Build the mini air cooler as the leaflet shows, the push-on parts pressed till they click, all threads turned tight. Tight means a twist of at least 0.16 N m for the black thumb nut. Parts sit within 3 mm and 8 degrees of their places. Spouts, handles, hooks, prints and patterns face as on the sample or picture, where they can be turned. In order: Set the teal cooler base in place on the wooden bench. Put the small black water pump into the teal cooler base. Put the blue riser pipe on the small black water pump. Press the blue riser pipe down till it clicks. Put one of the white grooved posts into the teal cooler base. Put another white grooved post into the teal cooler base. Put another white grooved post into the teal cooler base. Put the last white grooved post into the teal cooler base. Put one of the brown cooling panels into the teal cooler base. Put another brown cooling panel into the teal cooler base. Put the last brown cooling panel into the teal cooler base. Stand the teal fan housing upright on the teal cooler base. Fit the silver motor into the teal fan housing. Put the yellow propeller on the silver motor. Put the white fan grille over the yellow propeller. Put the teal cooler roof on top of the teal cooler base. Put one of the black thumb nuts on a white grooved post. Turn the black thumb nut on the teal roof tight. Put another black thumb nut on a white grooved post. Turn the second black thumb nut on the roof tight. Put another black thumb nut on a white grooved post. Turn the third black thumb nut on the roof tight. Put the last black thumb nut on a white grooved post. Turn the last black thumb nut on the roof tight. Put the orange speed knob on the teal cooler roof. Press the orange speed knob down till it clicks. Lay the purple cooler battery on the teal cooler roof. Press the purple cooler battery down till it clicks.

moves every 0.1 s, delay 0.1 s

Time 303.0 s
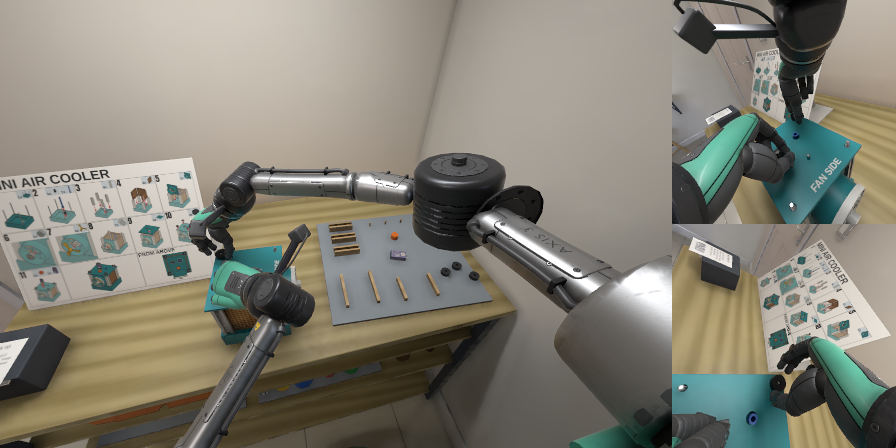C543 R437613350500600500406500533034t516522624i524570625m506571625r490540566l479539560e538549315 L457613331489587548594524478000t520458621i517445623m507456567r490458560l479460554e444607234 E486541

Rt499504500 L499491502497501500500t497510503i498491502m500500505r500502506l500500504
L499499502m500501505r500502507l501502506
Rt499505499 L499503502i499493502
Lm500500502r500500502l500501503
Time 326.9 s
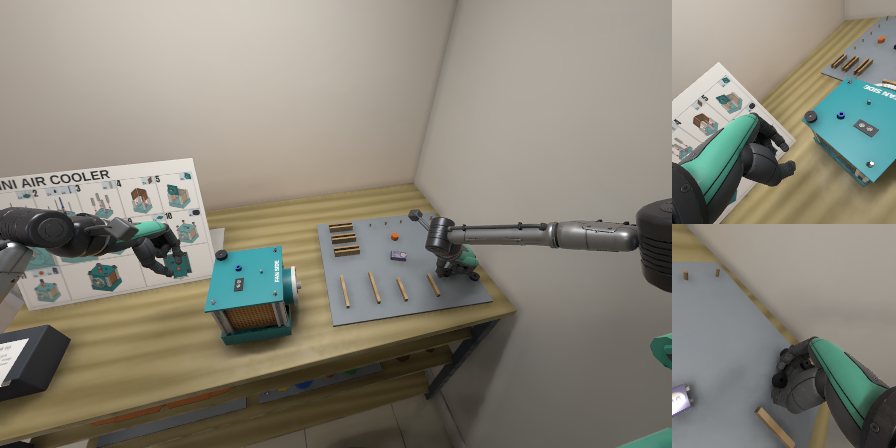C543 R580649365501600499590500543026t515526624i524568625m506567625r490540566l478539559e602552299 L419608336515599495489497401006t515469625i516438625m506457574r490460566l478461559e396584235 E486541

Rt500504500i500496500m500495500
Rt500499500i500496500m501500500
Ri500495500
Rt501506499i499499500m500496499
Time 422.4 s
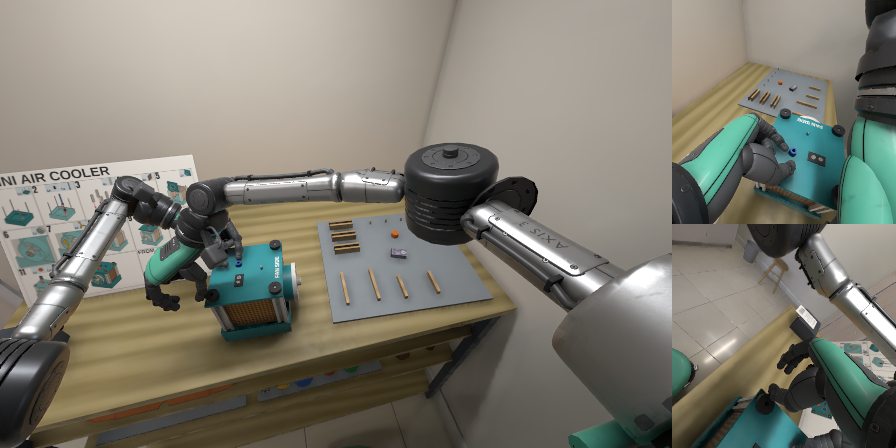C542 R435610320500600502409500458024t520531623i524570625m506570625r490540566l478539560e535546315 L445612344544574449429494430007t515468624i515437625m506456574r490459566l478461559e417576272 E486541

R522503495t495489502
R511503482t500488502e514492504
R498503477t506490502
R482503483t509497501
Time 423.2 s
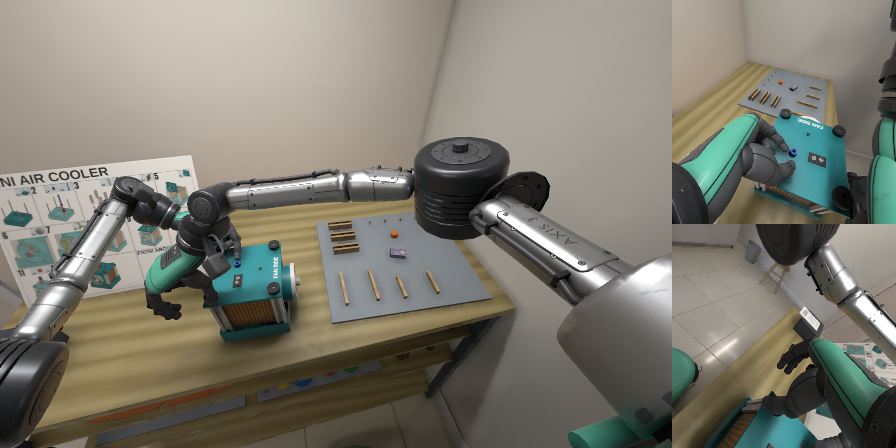C542 R435610316500600502409501458041t526514625i524570625m506570625r490540566l478539560e536545316 L445612344543575449429493430006t515468624i515438625m506456574r490460566l478461559e416576272 E486541

R513503526t488506499
R523504512t489497500 Li492479500
R524503500t489488502e524495506
R517502497t495482504 Li492479500r499499500
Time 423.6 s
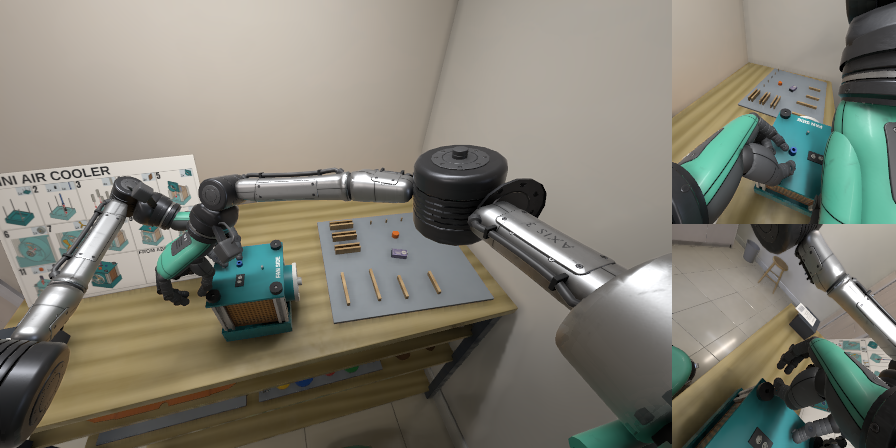C542 R438611322499600502409500458015t515540620i524570625m506570625r490540566l478539560e540547316 L445611344544574449429494430007t515468624i515436626m506456574r491460566l478461559e417576272 E486541

Rt502479505 L500517499i492479500
Rt506483504 L499516499
Rt506485503 L499516499
R499504502t506493501 Li492478501r500500501
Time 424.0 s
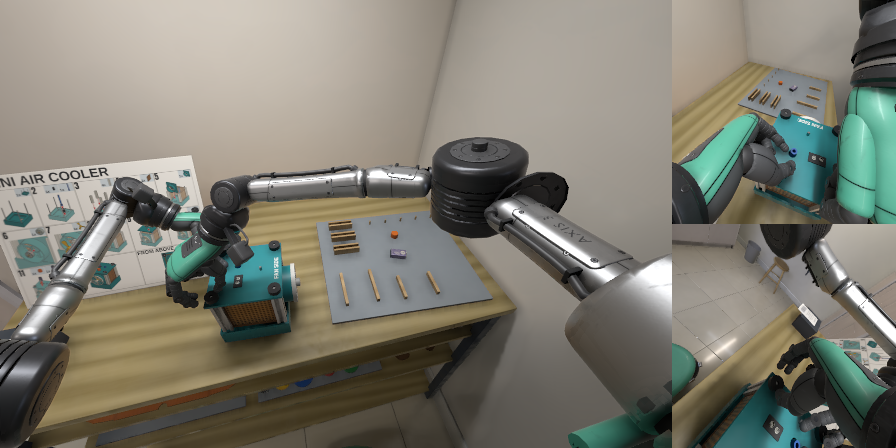C542 R442610321499600502409500458032t510523624i524570625m506570625r490540566l478539560e543545317 L445612344544574449429494430006t515468624i515438625m506456574r490459566l478461559e416576272 E486541

Rt503503500 L499517499
R499501499t501507499
R496502491
R491503485
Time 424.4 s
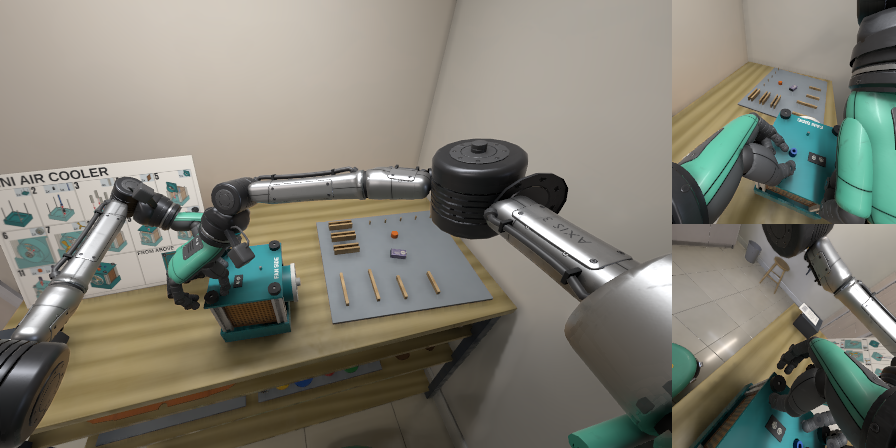C542 R442611320499600502409500458035t515520625i524570625m506570625r490540566l478539560e543545317 L445612344544574449429494430006t515468624i515438625m506456574r490459566l478461559e416576272 E486541

R481503487t501503500
R475502497t501507500
R476502512t498510499 Lr501501502
R486502524t493510499 L499517499
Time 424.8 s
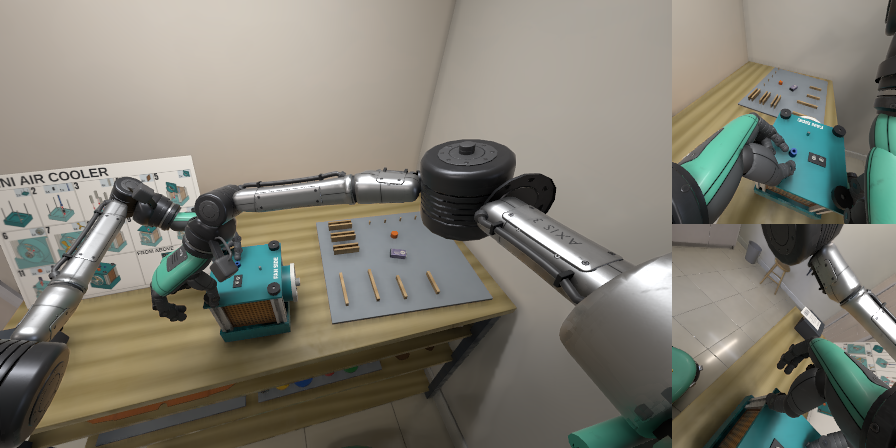C542 R438611315500600502409500458039t519516625i524570625m506570625r490540566l478539560e538546316 L444612344544574449429493430006t515468624i515438625m506456574r490460566l478461559e416576272 E486541

R502502529t490505499e499503499 Li492479502
R513502524t492498500e510501502
R511502515t496496501e510499502
Rt499495501e503499501 Li492479501
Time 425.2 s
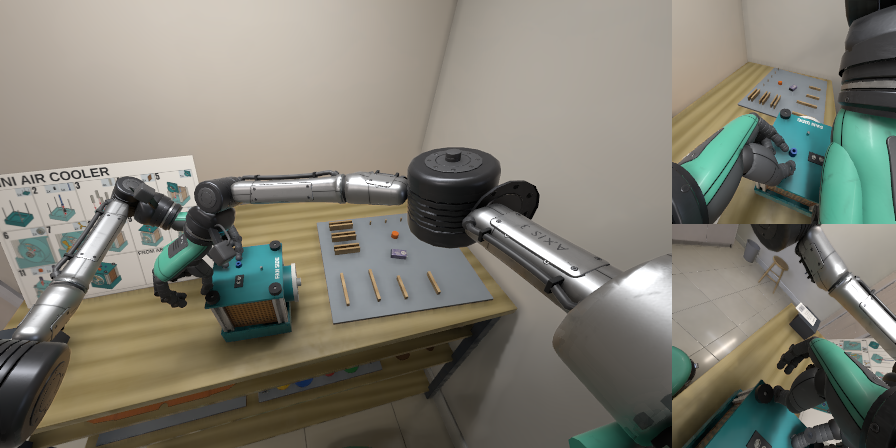C542 R437612323500600502409501458026t513529623i524570625m506570625r490540566l478539560e537547315 L445612344543575449429494430006t515468624i515438625m506456574r491460567l478461559e417576272 E486541

Rt502496501 Lr499499500
Rt503497500
Lr499499500
R500501502
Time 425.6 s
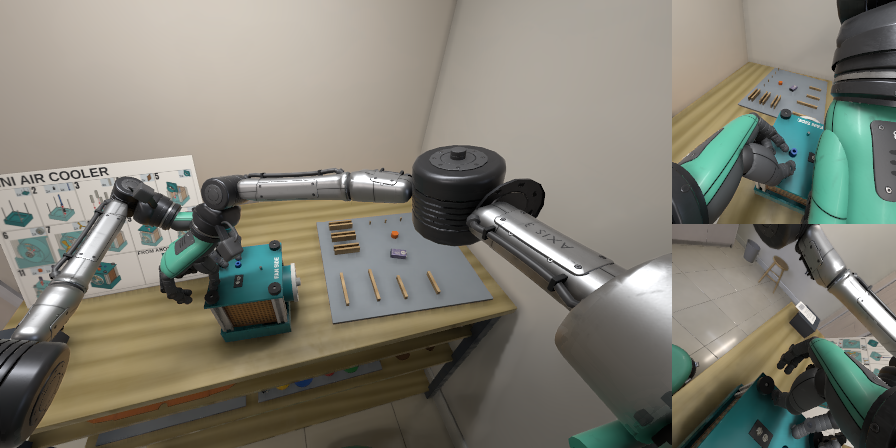C542 R437611324499600502409500458031t513524624i524570625m506570625r490540566l478539560e537547316 L445612344544574449429494430006t515468625i515438625m506456574r490460566l479461559e417576272 E486541

R500501499
R501501498 Li492478501
R502502499
R504502500t503501500
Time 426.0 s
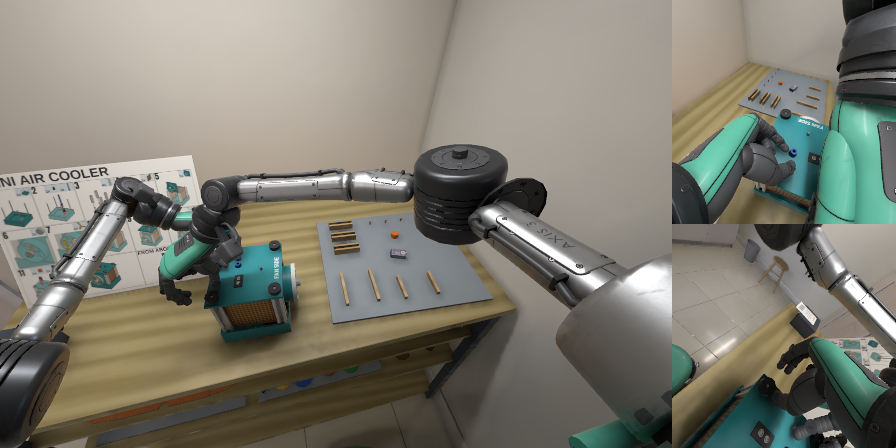C543 R438611323499600502409500458032t513523624i524570625m506570625r490540566l478539560e538547316 L445612344544574449429494430006t515468625i515438625m506456574r490460566l478461559e417576272 E486541

R505502500 Lr501500500
R505501499t505501501
R504501498t506501501
R503501496t507502500
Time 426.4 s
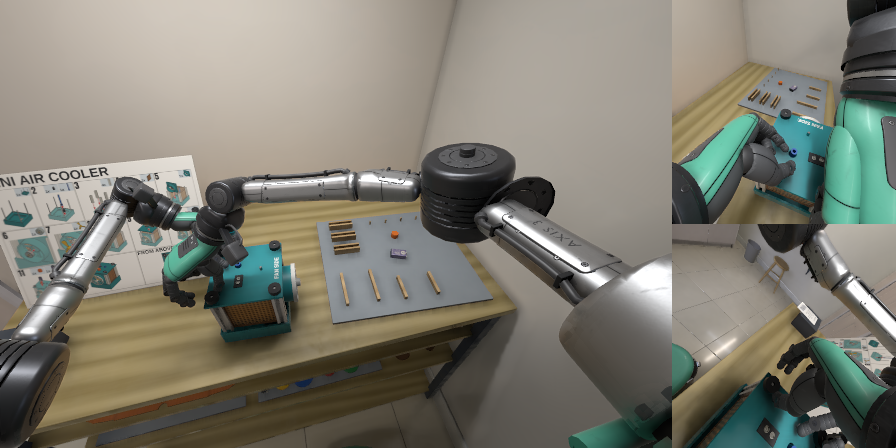C543 R440612322499600502409500458033t511522624i524570625m506570625r490540566l478539560e540546316 L445612344544574449429494430006t515468625i515438625m506456574r490460566l478461559e417576272 E486541

R501501495t507504500
R500501495
R499501496t505507499
R497501496t503508499 Lr499500501
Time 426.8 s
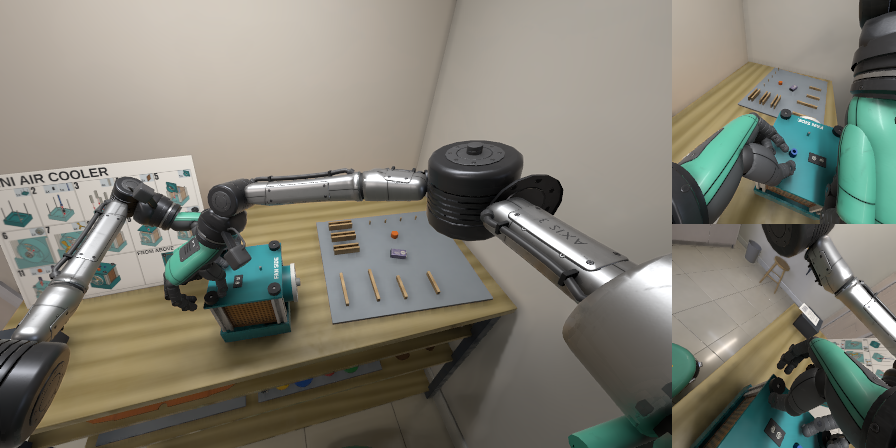C543 R441611320499600502409500458037t516519625i524570625m506570625r490540566l478539560e542546317 L445612344544574449429494430006t515468625i515439625m506456574r491460566l478461559e416576272 E486541

R496501496t501509498
R495501495
R494501496t498509498
R493501498t497509499
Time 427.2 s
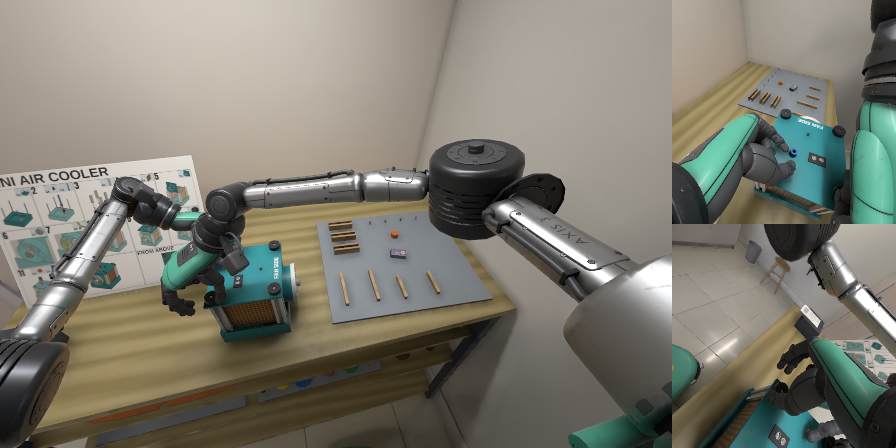C543 R441611317500600502409500458034t520521625i524570625m506570625r490540566l478539560e542546317 L445612344544574449429494430006t515468625i515438625m506456574r490460566l478461559e416576272 E486541

R492501500t496508499
R491501501t495507499
R491501502t494504499
R492501504t493502499 Lr501500500
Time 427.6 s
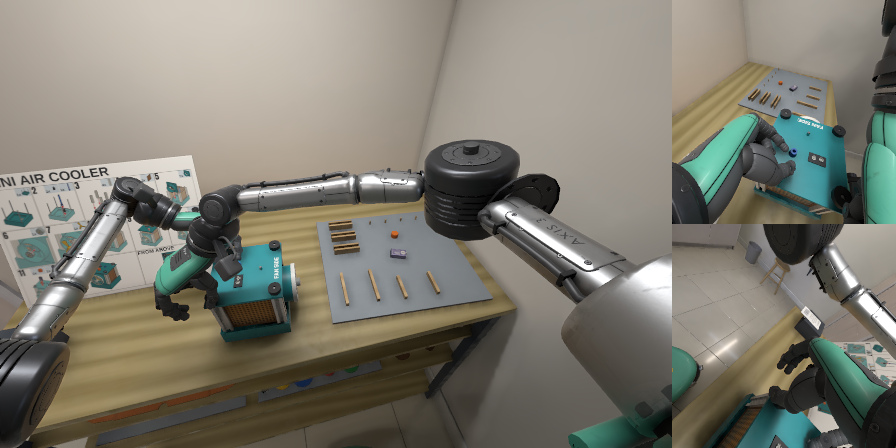C542 R439612315500600502409500458028t520527624i524570625m506570625r490540566l478539560e540546317 L445612344544574449429494430006t515468625i515438625m506456574r490460566l478461559e416576272 E486541

R492501505t493500499
R492501507t492499500
R493501508t493496500
R494501508t495494501
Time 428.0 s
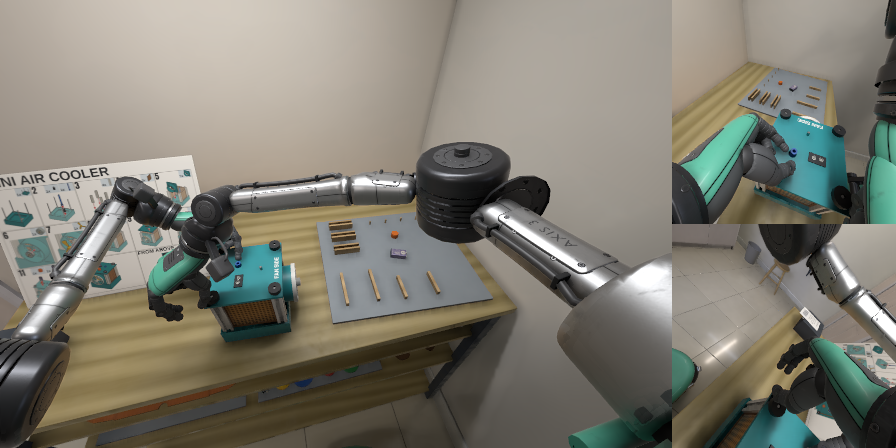C542 R436611315499600502409500458025t516531623i524570625m506570625r490540566l478539560e538546316 L445612344544574449429494430006t515468625i515438625m506456574r490460566l478461559e417576272 E486541

R495502509t496493501 Li492479502
R496502510t498492501
R497502510t498492501 Lr499501500
R498502510t499491502 Lr499500500
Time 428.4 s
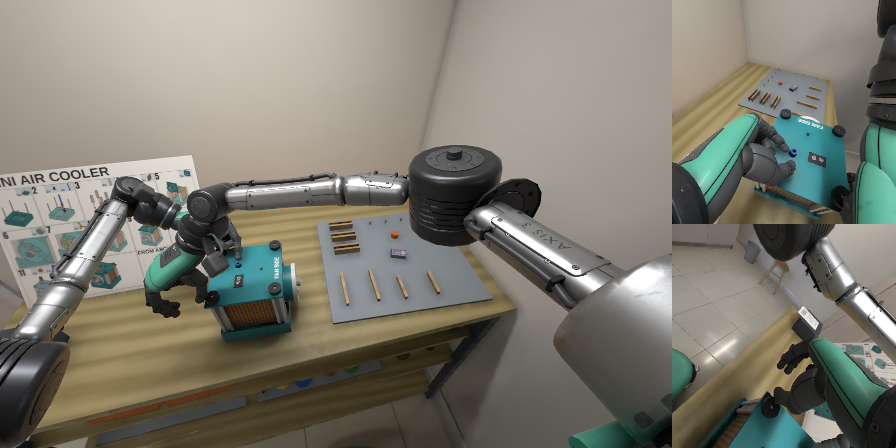C542 R435611317499600502409500458027t512529623i524570625m506570625r490540566l478539560e536547315 L445612344544574449429494430006t515468625i515438626m506456574r491460566l478461559e417576272 E486541

R500502511t500491502
R502502511t501491501
R503502510t502491501 Li492479500
R504503509t503491501e502498501
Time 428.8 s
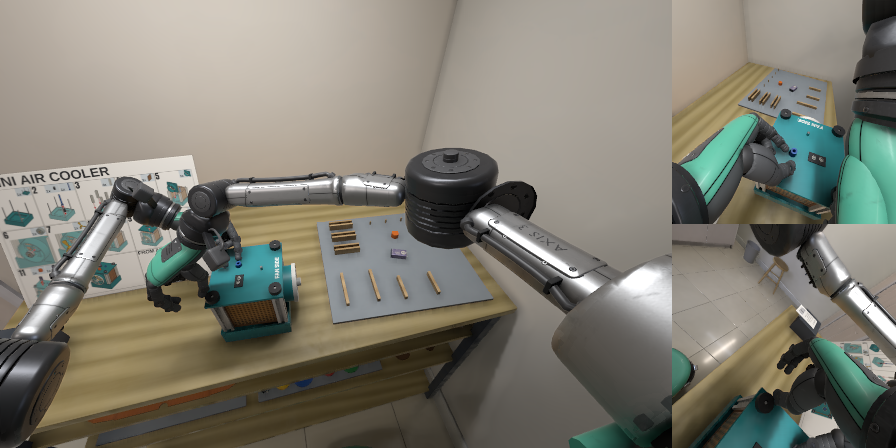C542 R434611320499600502409500458030t512526624i524570625m506570625r490540566l478539560e535547315 L445612344544574449429494430006t515468625i515438626m506456574r490460566l478461559e417576272 E486541

R505503508
R506503508t504492501
R507503507t504491501
R507503506t504491501 Lr501500501
